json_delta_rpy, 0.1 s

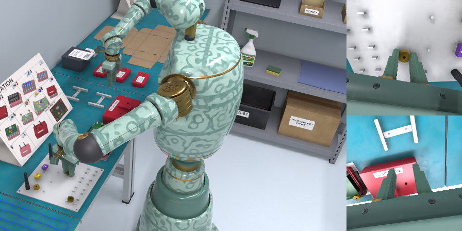R 413 -250 130, 0 -1 -100, -13 -99 1, 32. L 432 255 16, 0 0 -100, 92 -40 0, 20. Base. Camera -62 1337 1226, 8 -79 -61, -98 -18 10

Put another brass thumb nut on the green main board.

{"left": {"position": {"x": -0.5, "y": -0.7, "z": 3.7}, "rotation": {"roll": 0.0, "pitch": 0.0, "yaw": 1.0}, "grip": 0.10}}
